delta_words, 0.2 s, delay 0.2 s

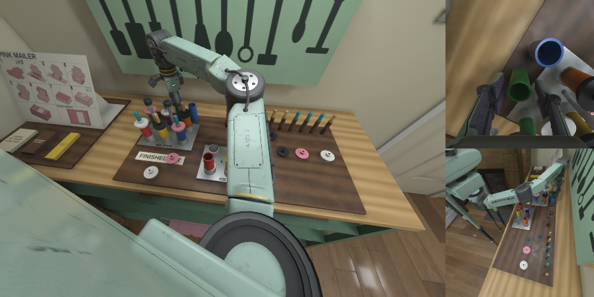R -207 421 583, 0 100 0, 42 0 -91, 54. Base. Head 26 52. Camera 514, 0 79 62, 100 0 0

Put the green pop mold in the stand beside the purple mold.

R down 2 tipaway 0 close 24
